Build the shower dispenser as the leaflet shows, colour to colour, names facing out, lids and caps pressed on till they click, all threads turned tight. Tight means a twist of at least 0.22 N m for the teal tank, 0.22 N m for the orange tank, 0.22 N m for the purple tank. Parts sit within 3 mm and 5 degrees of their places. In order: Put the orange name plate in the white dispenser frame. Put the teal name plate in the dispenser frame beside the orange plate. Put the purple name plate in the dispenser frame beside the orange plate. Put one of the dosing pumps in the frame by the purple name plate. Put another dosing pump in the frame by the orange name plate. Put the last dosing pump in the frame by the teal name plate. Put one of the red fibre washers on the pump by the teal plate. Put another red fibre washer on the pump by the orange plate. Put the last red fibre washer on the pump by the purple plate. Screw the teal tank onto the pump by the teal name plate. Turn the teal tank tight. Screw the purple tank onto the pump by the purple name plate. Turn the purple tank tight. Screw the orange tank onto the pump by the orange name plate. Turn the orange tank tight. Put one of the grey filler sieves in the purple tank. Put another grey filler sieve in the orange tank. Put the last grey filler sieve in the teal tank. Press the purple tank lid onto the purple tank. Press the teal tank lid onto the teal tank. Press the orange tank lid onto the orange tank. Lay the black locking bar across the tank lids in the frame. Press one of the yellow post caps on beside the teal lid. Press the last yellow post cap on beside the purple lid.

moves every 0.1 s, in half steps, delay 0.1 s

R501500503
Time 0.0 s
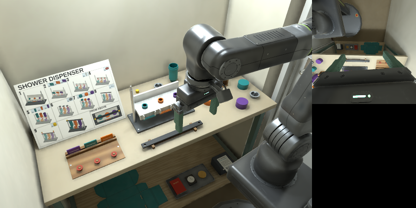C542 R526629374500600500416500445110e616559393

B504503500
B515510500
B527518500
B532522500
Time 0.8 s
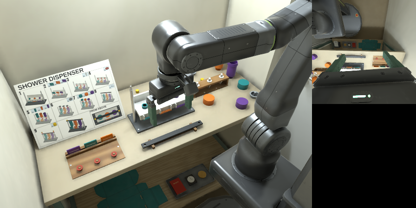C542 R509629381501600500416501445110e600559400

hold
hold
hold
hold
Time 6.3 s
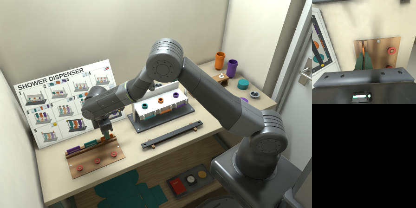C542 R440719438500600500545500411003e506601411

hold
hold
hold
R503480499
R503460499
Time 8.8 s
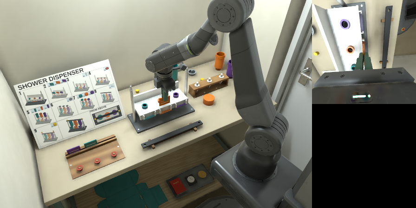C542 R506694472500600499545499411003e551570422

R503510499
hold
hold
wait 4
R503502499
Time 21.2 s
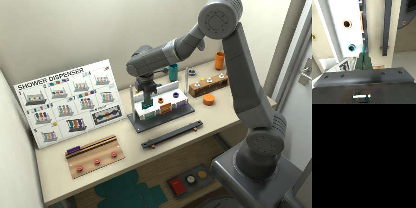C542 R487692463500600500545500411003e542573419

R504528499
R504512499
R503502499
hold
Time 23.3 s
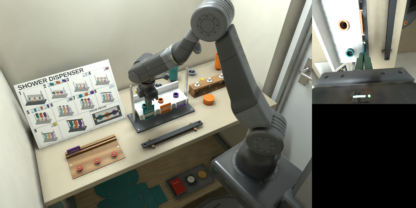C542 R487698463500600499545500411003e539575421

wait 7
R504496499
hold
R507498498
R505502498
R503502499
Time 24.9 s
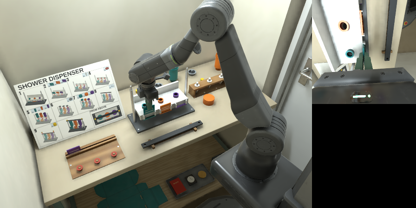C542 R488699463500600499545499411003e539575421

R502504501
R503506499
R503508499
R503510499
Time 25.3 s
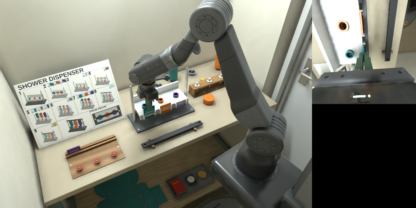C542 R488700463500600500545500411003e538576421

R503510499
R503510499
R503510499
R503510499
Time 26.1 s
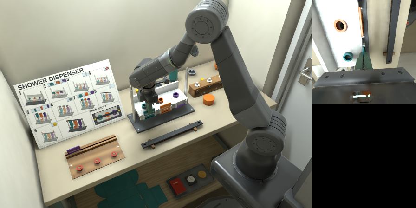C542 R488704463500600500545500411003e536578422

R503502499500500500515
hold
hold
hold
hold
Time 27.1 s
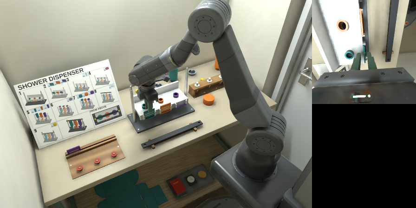C542 R487697463500600500545500411018e541574420

R463408479
R450420472
R445444470
R441470469
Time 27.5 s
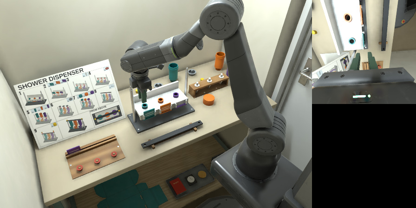C542 R478679458500600500545500411022e543571414

R424500461
R408522454
R400536446
R400540446
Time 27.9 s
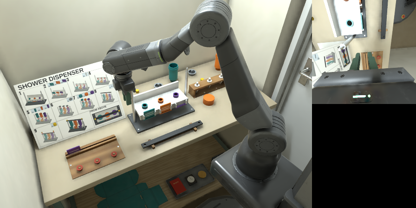C542 R461680449501600500545500411022e531579412

R400540446
R401540449
R399540448
R399540448
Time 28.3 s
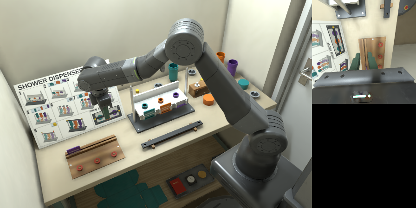C542 R441688439501600500545499411022e518588409

R401540449
R407538451
R418538455
R432540464
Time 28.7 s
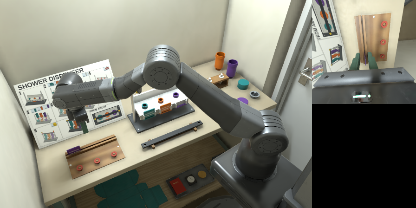C542 R417698427501600500545499411022e499610403

R450544474
R466548482
R484538490
R495526496
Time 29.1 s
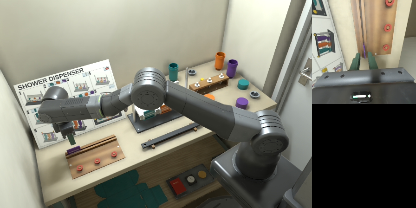C542 R406709422501600500545499411022e492623401

R503510499
hold
R503496499
hold
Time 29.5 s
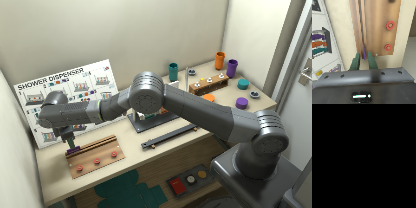C542 R406711422500600500545500411022e492624401

hold
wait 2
R502516501
R503534499
R503538499
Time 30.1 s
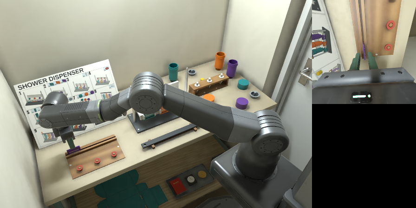C542 R406714422500600500545500411022e491626401

R503526499
R504514499
hold
hold
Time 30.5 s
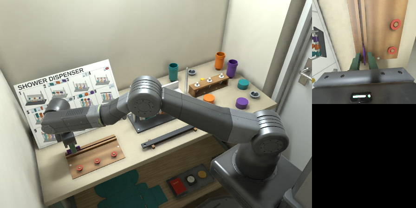C542 R406719422500600500545500411022e491627401

R502496501500500500478
hold
hold
hold
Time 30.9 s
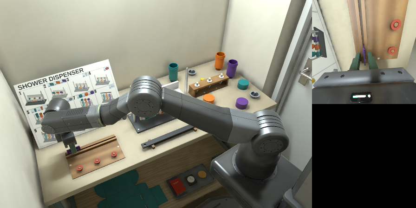C542 R406719422501600500545499411016e491628401

hold
hold
hold
hold
R503478499
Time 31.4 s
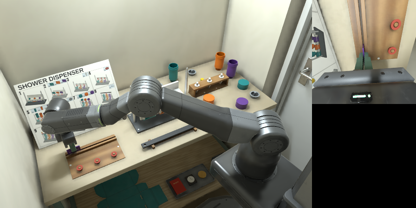C542 R406719422500600500545500411003e491628401

R504456499
R510442501
R521442507
R538446517
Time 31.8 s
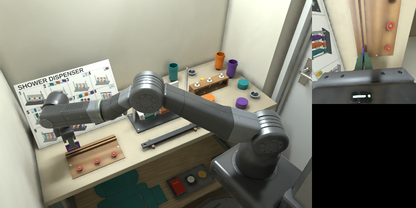C542 R408708422500600500545500411003e494621401

R556452528
R577458539
R594464547
R604466548
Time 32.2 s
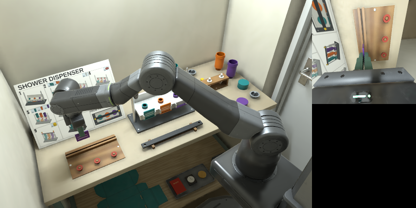C542 R423700430500600500545500411003e504603405

R605466551
R605466551
R605466551
R605466551
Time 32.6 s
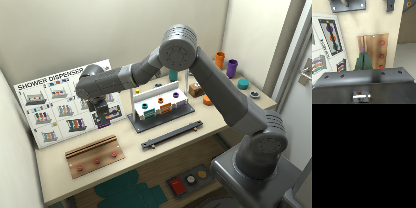C542 R443694440500600500545500411003e516591409

R605468551
R605472551
R607478552
R609488552
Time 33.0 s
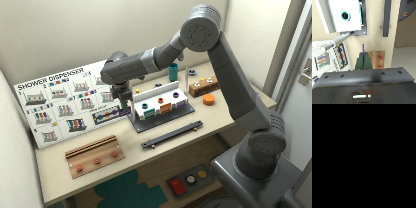C542 R468687453500600499545500411003e535576414

R609494552
R606498554
R608500554
R609500552
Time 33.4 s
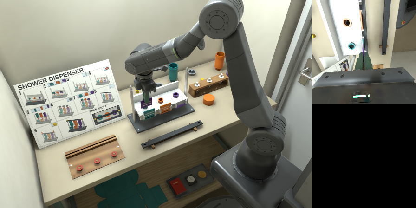C542 R491687465500600499545499411003e547571418

R609500552
R605500551
R598502548
R583508541
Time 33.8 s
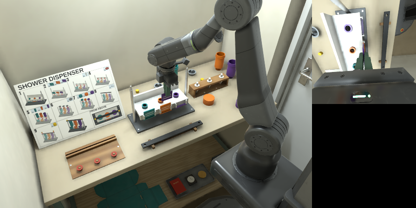C542 R514687476500600499545499411003e557567422

R569514532
R549526523
R533534516
R516532508
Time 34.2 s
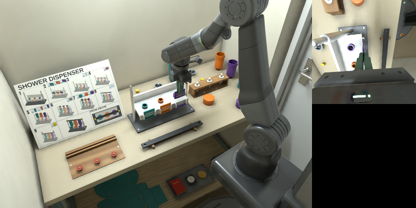C542 R525693481500600499545499411003e559568427

R508522503
R503512499
hold
hold
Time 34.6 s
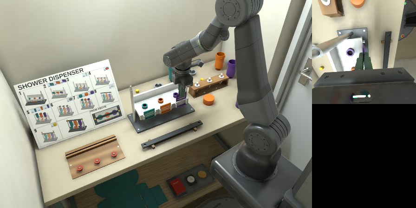C542 R526696482500600500545499411003e558569428

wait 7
R501500498
hold
hold
hold
R503500499
R503504499
R501508498
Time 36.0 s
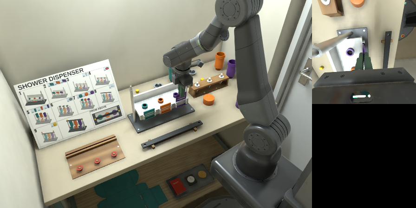C542 R526696482500600500545499411003e558569428

R501510498
R500508500
R502506501
R502502501
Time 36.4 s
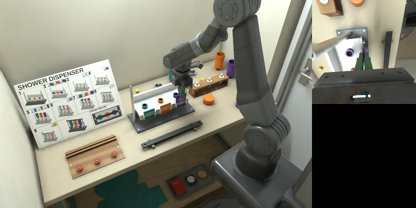C542 R525698482500600500545500411003e556570429

R500502500
R500502500
R501504498
R503506499
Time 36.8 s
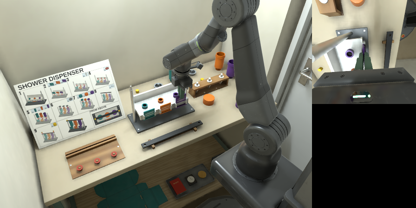C542 R525699482501600499545499411003e556570430

R503508499
R501510498
R501510498
R503510499
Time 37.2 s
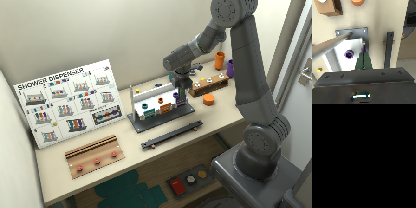C542 R525701482500600500545500411003e555571431

R503510499
R503510499
R501510498
R501506498
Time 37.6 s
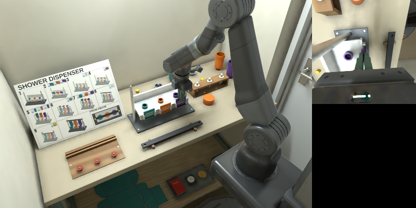C542 R526704482500600500545499411003e553572433

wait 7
R503498499500500500515
hold
hold
R501500498
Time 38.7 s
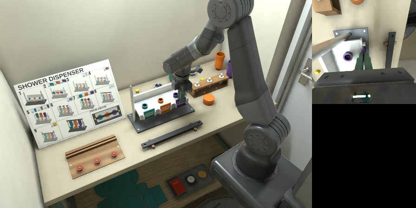C542 R526704482501600500545499411018e553572433

hold
hold
hold
R503478499
R503454499501500503508
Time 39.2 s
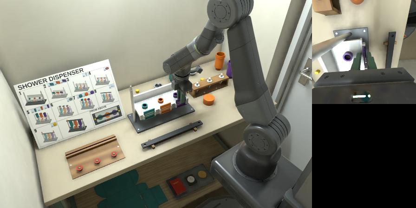C542 R526704482501600500545499411018e554572432

R504432499
R513424500500502500500
R530434506499504497500
R550454515500506500500
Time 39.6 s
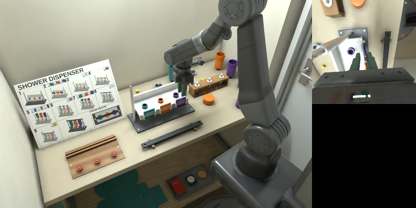C542 R527692482500600500544500410026e561567426

R576480532500510500500
R591498548500514500500
R587508568500518500500
R571516584500518500500
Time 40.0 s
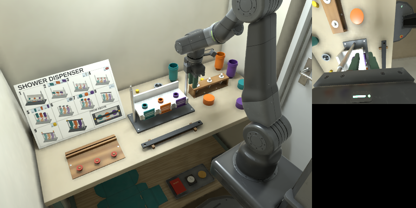C542 R541686489500600500538500407026e569565426

R545526596501518498500
R523532599501516498500
R504536588501514498500
R494540572501510498500
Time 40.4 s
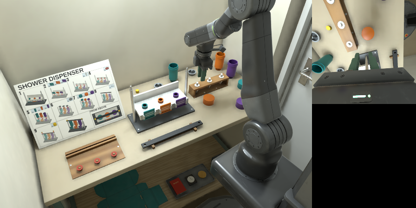C542 R552691508500600499525499403026e568571441

R492544554502508501500
R492544535
R496534518502502501500
R498522506
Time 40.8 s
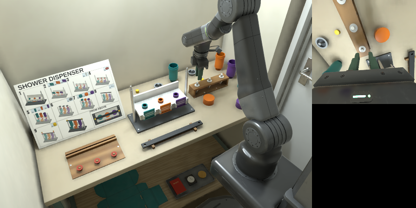C542 R551700521500600499519499402026e564579454

R500510500
hold
hold
hold
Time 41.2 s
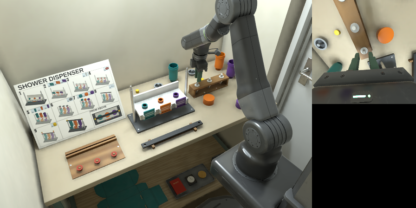C542 R550703522500600500519500402026e564581456

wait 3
R499518497
R499538497
R499540497
R501528496
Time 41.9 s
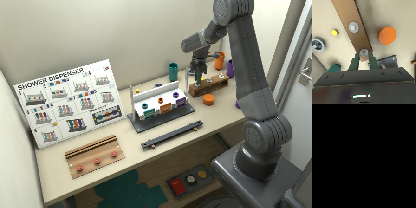C542 R550709522500600500519500402026e562583458

R501514496
hold
hold
R501498498500500500474
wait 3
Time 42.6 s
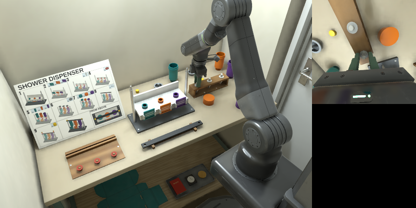C542 R550711522500600500519500402026e561585460

hold
hold
hold
hold
R501480498
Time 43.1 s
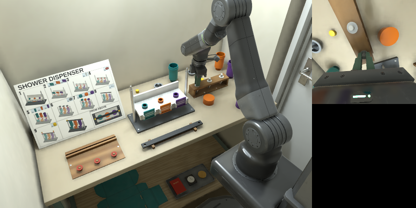C542 R550711522500600500519500402010e561585460

R501456498
R501434498
R498426499
R492432499
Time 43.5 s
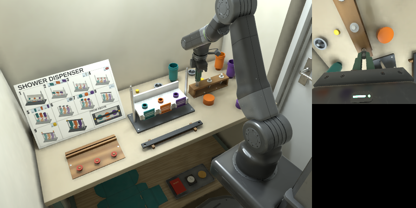C542 R550699522500600500519500402010e564579454

R481442500500502500500
R460448499500506500500
R438448496500510500500
R419452485500514500500
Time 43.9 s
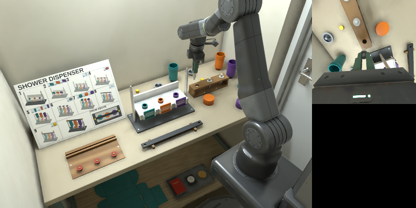C542 R544689522500600500516500401010e564577449

R409456471500518500500
R415464452500520500500
R432472434500520500500
R454482419499518502500
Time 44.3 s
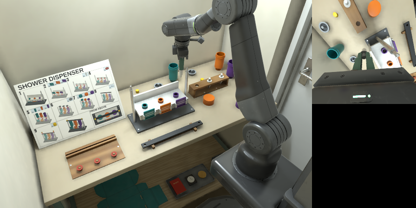C542 R526680514500600500502500400010e559575443

R471492412499516502500
R488502420498514499500
R497512435498510499500
R502528458
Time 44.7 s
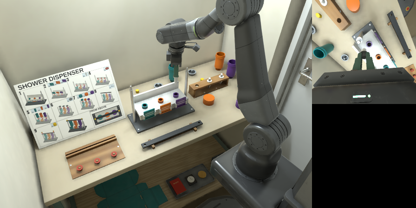C542 R520680496500600500490500401010e559569430

R501540477499502502500
R501538490
R501526496
hold
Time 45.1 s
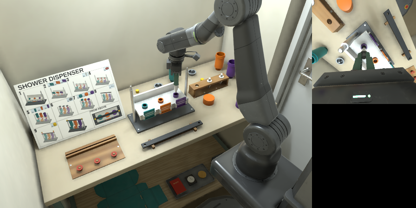C542 R520688493500600499489499401010e557570431

R503502499
hold
hold
hold
R501516498
